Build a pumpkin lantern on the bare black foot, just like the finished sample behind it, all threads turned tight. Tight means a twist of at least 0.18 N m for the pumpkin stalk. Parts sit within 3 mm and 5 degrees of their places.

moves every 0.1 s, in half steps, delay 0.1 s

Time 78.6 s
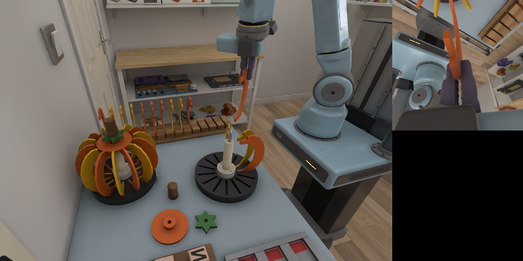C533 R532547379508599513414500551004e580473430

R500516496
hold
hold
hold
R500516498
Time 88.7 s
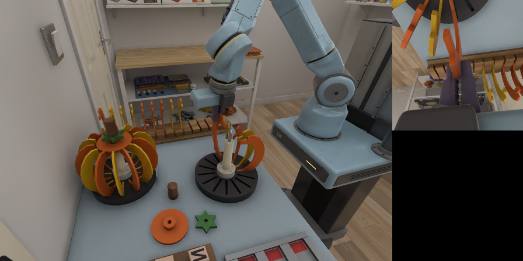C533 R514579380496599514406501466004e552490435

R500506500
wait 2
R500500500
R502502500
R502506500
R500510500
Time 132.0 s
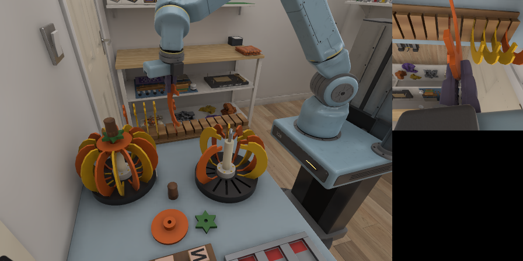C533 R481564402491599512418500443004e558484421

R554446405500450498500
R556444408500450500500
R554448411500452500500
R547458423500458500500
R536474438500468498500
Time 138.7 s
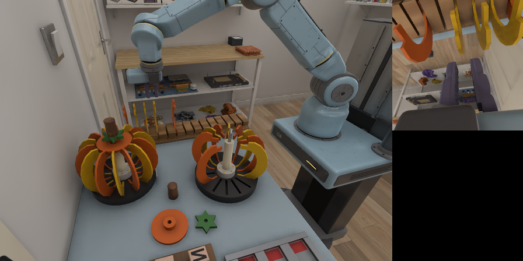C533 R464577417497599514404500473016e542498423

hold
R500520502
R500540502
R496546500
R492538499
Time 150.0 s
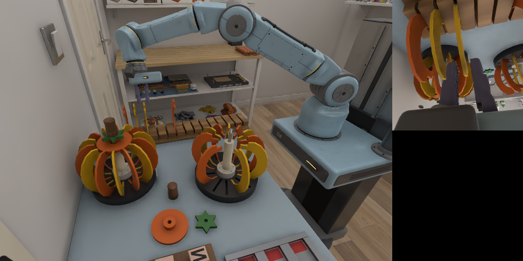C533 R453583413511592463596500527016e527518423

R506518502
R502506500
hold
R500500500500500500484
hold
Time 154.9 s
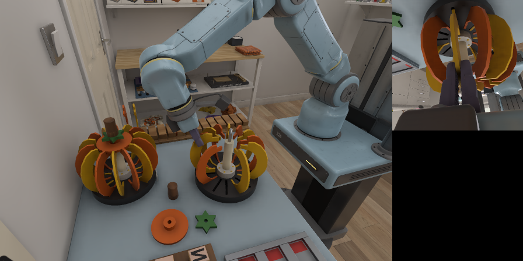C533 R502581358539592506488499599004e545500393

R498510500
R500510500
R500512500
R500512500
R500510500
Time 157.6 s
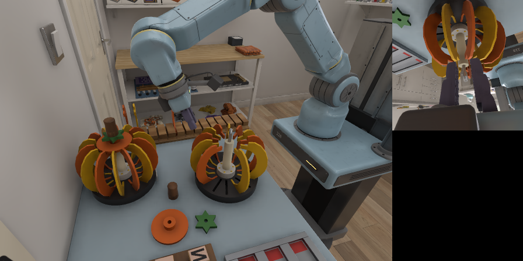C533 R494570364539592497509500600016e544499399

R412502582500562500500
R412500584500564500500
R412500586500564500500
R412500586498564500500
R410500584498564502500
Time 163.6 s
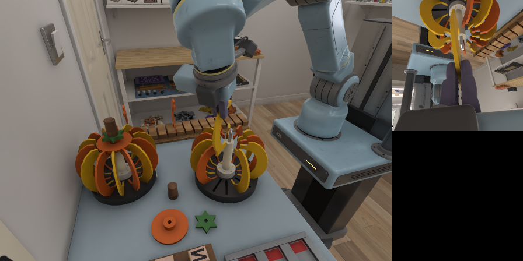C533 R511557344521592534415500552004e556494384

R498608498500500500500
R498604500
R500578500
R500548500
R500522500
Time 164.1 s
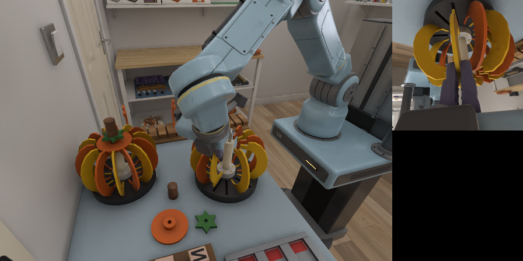C533 R511580344521592534415500552004e551500382

R500506500
hold
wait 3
R500502500
R500506500
R500510500
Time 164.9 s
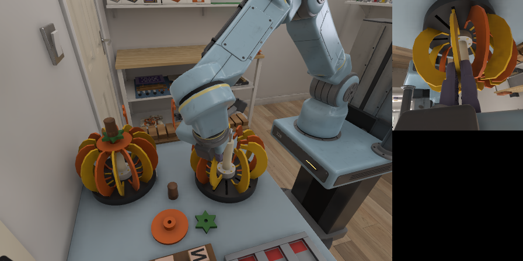C533 R511581344521592534415500552004e550500382

R500510500
R500510500
R500512500
R500512500
R500512500
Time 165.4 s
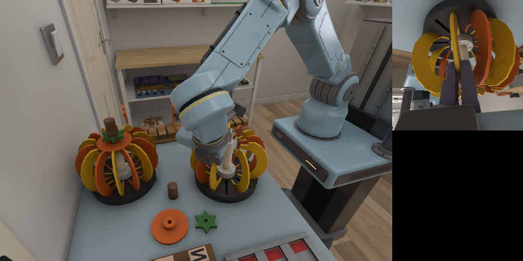C533 R511584344521592534415500552004e549502382

hold
hold
R502502498500500500510
hold
R504502498
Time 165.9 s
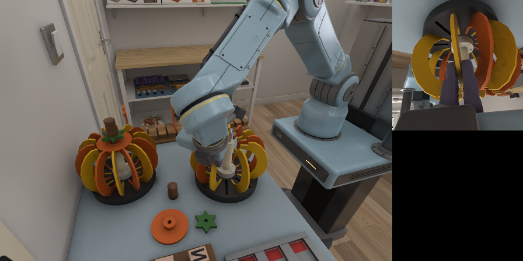C533 R511585344521592534415500552011e549502382

R504500498
R504496496
hold
hold
R500498500
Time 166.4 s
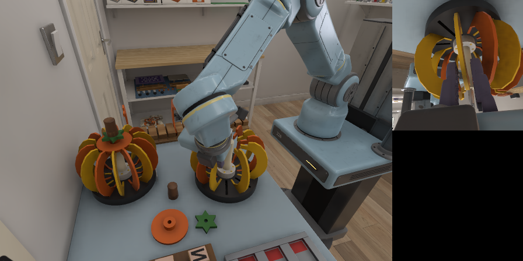C533 R512585343521592534415500552016e550502381

hold
hold
R500492500
R500480500
R500458500
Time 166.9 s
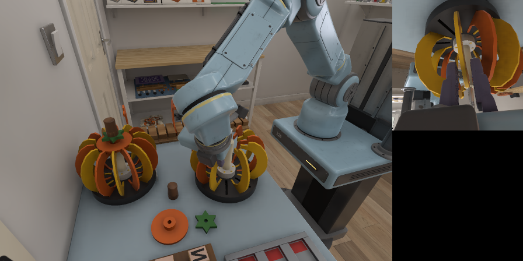C533 R512583343521592534415500552016e550501382

R498444504
R483444517498496502500
R464454534498488502500
R438474558496480502500
R419490577492474503500e475498550
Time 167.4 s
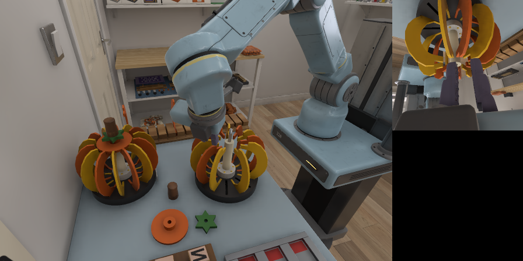C533 R505570350517593533410500544016e552496387

R408500588492470503500
R406500588492470503500
R406500584492470503500
R406500588492470503500
R408500588492470501500
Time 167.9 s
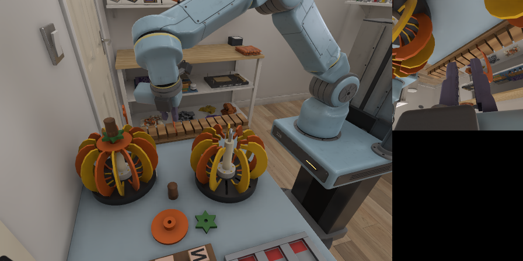C533 R482570372506595529402500520016e545498398

R408498586490470501500
R408498586490470501500
R408500586490470501500
R408500586492470499500
R410502584492470499500
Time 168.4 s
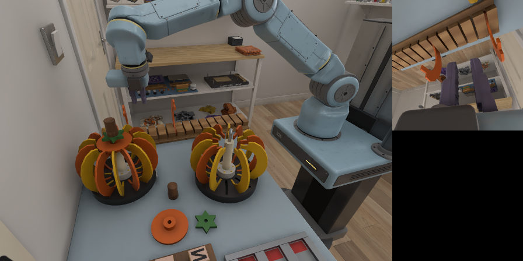C533 R454570398498598520401501489016e532511413

R421510575492474499500
R438518560494478500500
R464528534496486500500
R483532513
R496520502
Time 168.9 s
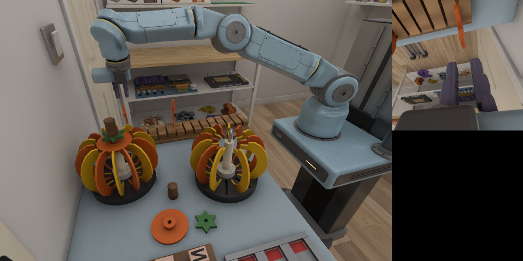C533 R441575411496599514404500473016e523526417

R500508500
hold
hold
R498520498
R496540498
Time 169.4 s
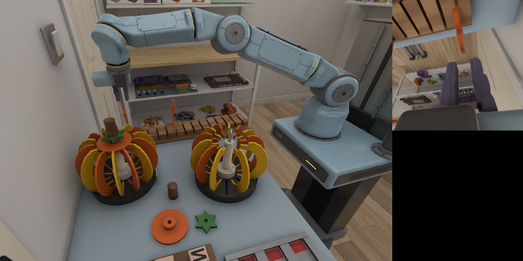C533 R440577411496599514404500473016e523527418

R492546497
R492538497
R494520498
R498506500
hold
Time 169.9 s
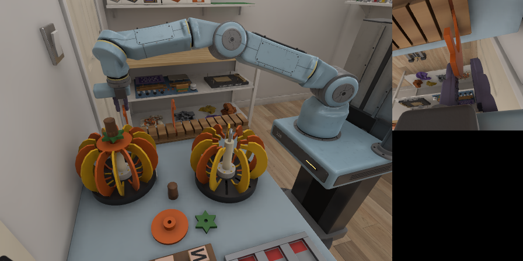C533 R439586410496599514404500473016e521531418

R500500500500500500484
R500500500
hold
hold
hold
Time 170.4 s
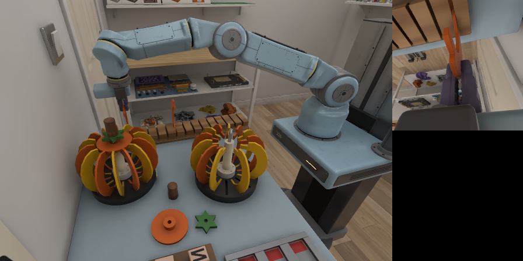C533 R439586410496599514404500473004e521531418

hold
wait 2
R500476500
R504452498500502500500
R517436489500512500500
R536434478500526500500
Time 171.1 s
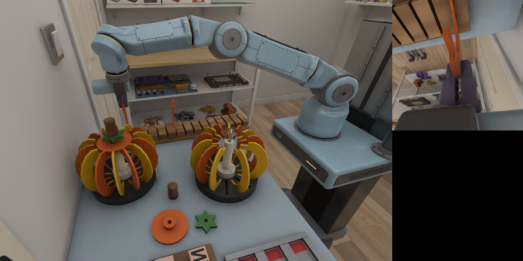C533 R440579410496599514403500475004e522528416

R559438460500544500500e540420499
R580444449500560500500
R590448442500570500500
R596446436498574500500
R599444434498574500500
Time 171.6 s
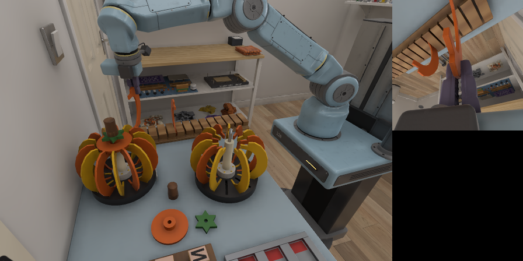C533 R456565399502599515402499519004e533509415

R598444436500576498500
R597444434500576498500
R599444432498576498500
R599444434498574500500
R596444436498574500500
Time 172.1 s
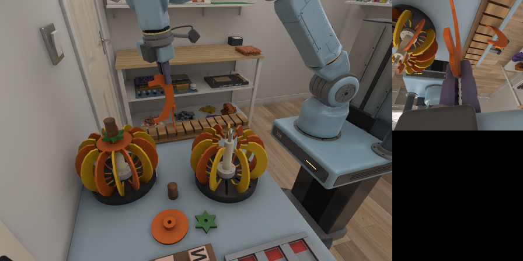C533 R483549382511599509438500579004e551490409

R597444434498574498500
R597444432498576498500
R597444432500576498500
R597444434500576498500
R595450434498574500500
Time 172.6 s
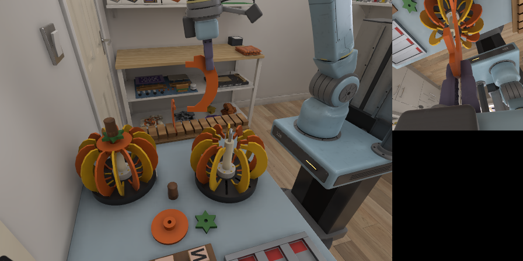C533 R512533362515599499511499599004e576475404

R593458434498574500500
R584492441498566498500
R569536450498556498500
R544576467500538500500
R521598481500520500500
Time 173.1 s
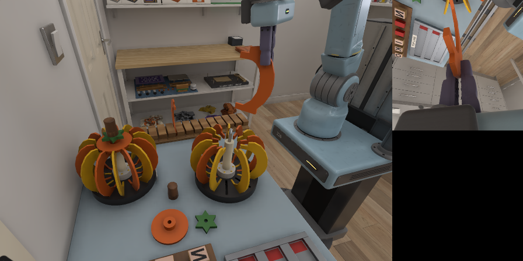C533 R533532347511599490566500575004e590471404

R504586494
R500558500
R502528500
R500508500
hold
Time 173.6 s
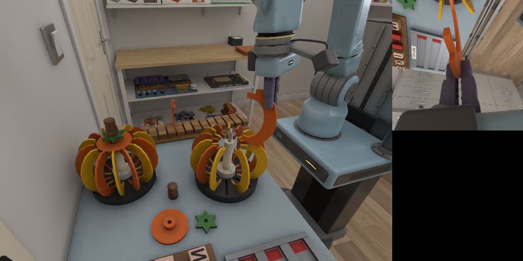C533 R535549346511599490570500572004e588472402

hold
R500516502
R500536502
R498568502
R498596500
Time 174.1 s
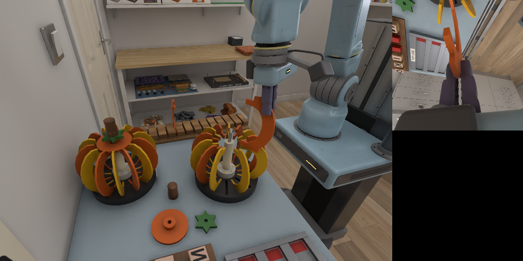C533 R535554346511599490569500572004e587472402

R498610498
R500604500
R500578500e461520483
R500548500
R500522502
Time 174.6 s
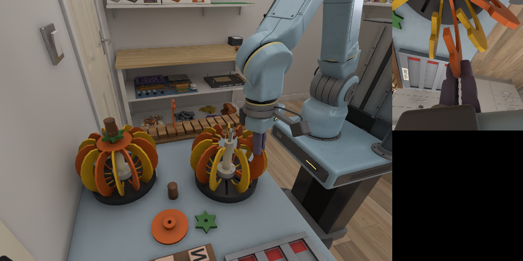C533 R535579346511599490569500572004e577477395

hold
hold
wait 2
R500502500500502498500
R500506500
R500508500
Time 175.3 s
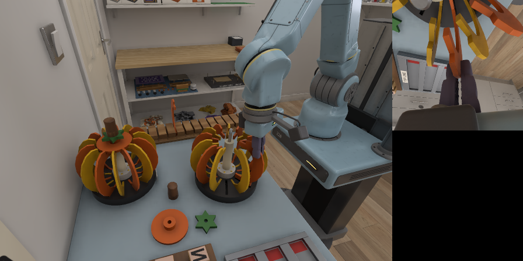C533 R535581346512599490570499571004e574478395

R500510500
R500512500
R500512500
R500512500
R500510500
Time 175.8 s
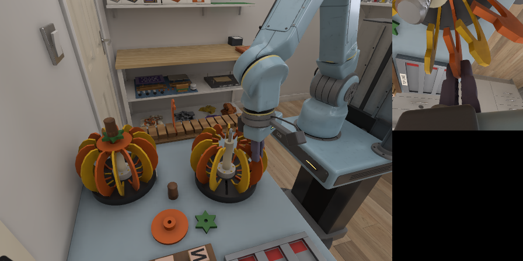C533 R535584346512599490570499571004e573479394

R500506500
R500502500
hold
hold
R498502498500500500510
hold
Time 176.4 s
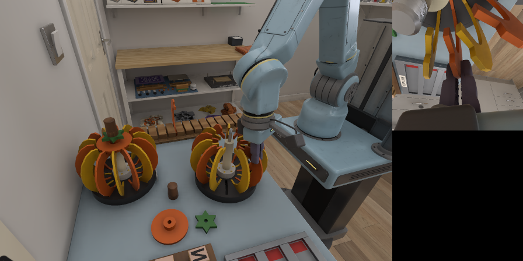C533 R535585346512599490570499571006e572480393

R496502496
hold
R498498498
R498496498
R498496498
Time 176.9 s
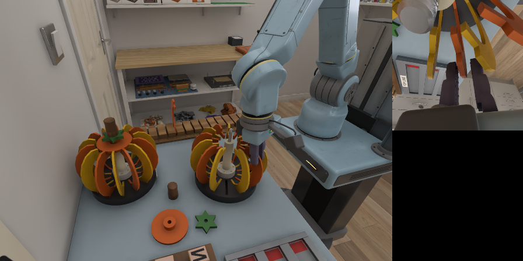C533 R534585345512599490570499571016e572480393

hold
hold
R500490500
R500478500
R500460500
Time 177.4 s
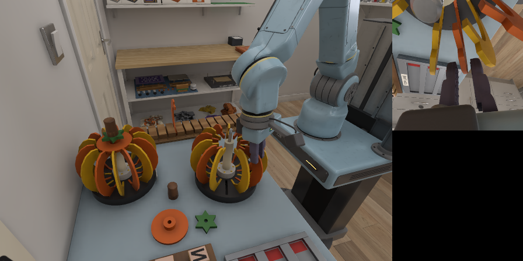C533 R534583345512599490570499571016e573480393

R498442504
R489428517498502500500
R474426534496506498500
R452452561496512496500
R434486584494518494500
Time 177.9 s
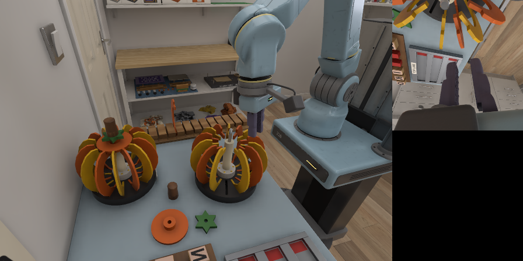C533 R528566353512598487573500568016e579475401

R426502595492520493500
R425506597492520495500
R426508595494520496500
R423508597494520496500
R426506595492518495500
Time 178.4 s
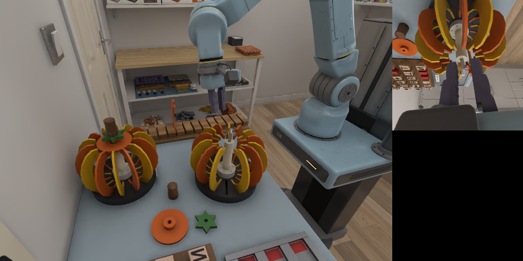C533 R510567376514597479584500554016e572477409

R426506595492518495500
R424506595492520495500
R424506595492520495500
R426506595492520497500
R428508595492520497500
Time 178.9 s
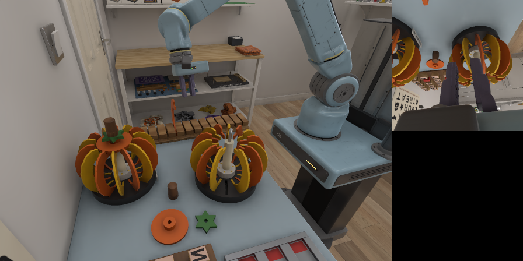C533 R490568402514594469592499538016e558484419

R436514582492518497500
R448524565494514500500
R469532538
R489532513498502500500e485518517
R498520500
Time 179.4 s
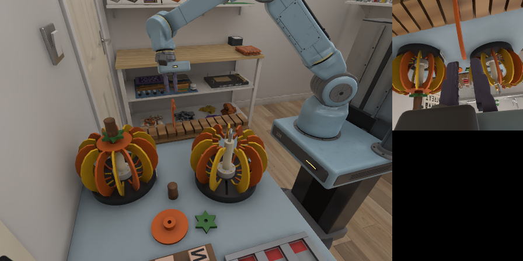C533 R477575419511592462596500527016e545495430

hold
hold
hold
R502522500
R504540500
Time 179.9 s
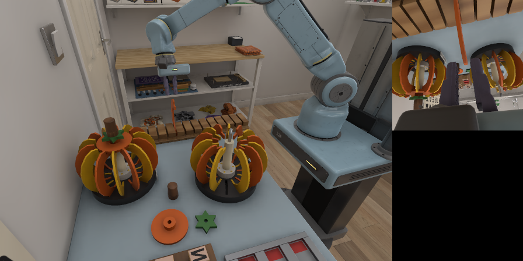C533 R476576419511592462596500527016e545495431

R506546500
R508538503
R506522502
R502506500
hold
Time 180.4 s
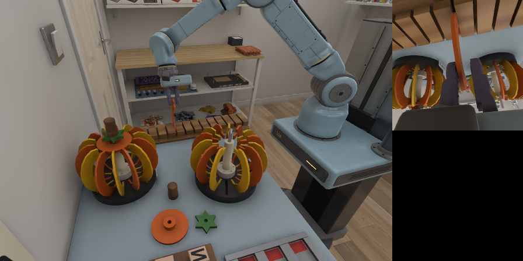C533 R478586420511592462596500527016e543498431

R500500500500500500484
hold
hold
hold
hold
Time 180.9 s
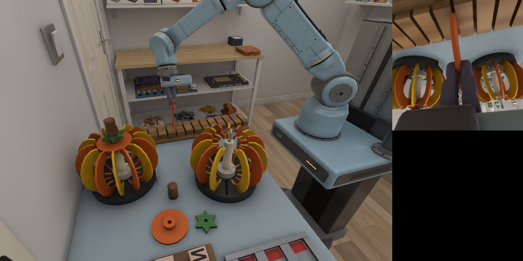C533 R478586420511592462596500527004e543498431

hold
R492500497
R482498495
R469498490500500502500
R461500487
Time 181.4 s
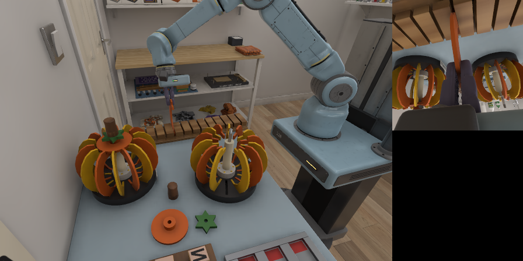C533 R476585419511592462596499527004e542499431

R455500487
R453500487
R453498487
R457498487
R467500490
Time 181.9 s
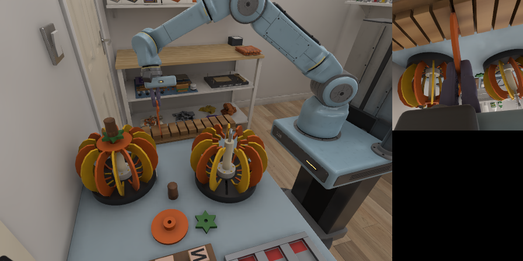C533 R464585415511592462596499527004e534507429

R476500494
R488500497
hold
hold
R500494500
R502484500
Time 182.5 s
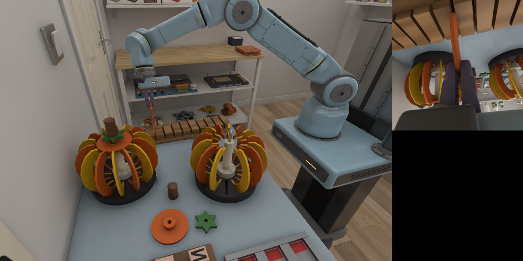C533 R459585414511592462596499527004e531512428

R502470500
R502454500
R509432493500492500500
R519418479500478500500
R539432454500454500500
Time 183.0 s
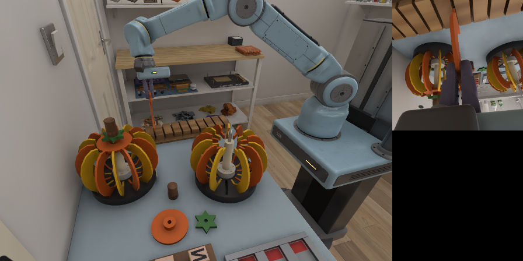C533 R460575414511592462596500529004e534508428

R556452436500432500500
R567466426502420500500
R569470424502416498500
R567470424502416498500
R567470424500416498500
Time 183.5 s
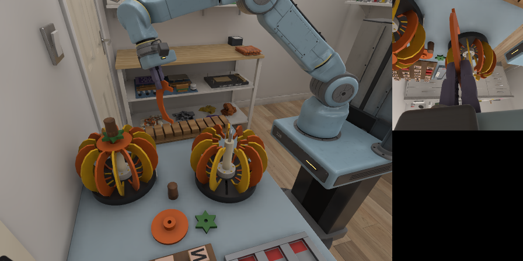C533 R475561397530592476561500579004e539501419

R567468422500416500500
R565472424500418500500
R565470426500416500500
R563470426502416500500
R563468424502416500500
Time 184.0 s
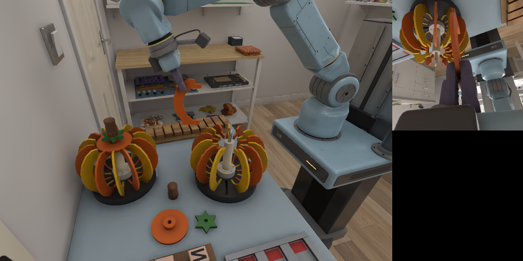C533 R494552375538592508479500598004e549493404

R561470424500416500500
R561468426500416500500e535482462
R559470426500418500500
R557470424500420500500
R555474427500424500500
